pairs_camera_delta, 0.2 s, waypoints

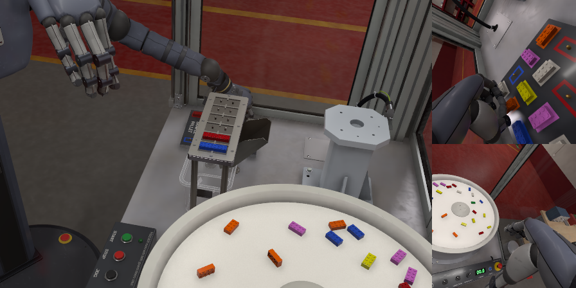R -173 -106 666, -6 78 62, 68 49 -55, 96, tips 15 -12 123, 21 106 124, 4 106 125, -13 107 122, -28 104 102. L 78 -89 1689, 1 55 84, -98 -16 11, 0, tips 18 -41 103, 20 -53 105, 6 -43 69, -10 -40 61, -21 -39 55. Base. Camera 1721, 6 -78 -62

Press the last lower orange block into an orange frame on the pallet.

R: position x=+1 y=+0 z=+0 | L: position x=+0 y=-7 z=-6 rotation rx=+0.2 ry=+0.4 rz=-0.6 grip=+8 thumb thumb_x=+0 thumb_y=+11 thumb_z=+3 index index_x=-2 index_y=-10 index_z=+3 middle middle_x=+0 middle_y=+0 middle_z=+5 ring ring_x=+0 ring_y=+0 ring_z=+5 little little_x=+0 little_y=+0 little_z=+4 | base forward=+0 left=+0 turn_left=+0.0
